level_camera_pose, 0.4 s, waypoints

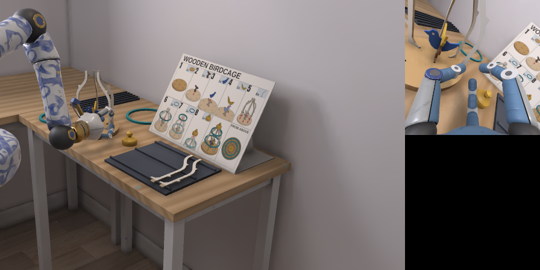R -281 605 1535, 35 13 93, 94 -9 -34, 30, tips 0 -23 146, 20 11 146, -20 11 147. Base. Camera 1478, 2 38 92, 100 -6 0
R430651634535513593594491466030t500500500i500500500m500500500 B500500500

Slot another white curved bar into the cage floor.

R443651615550551570586481452030t500499500
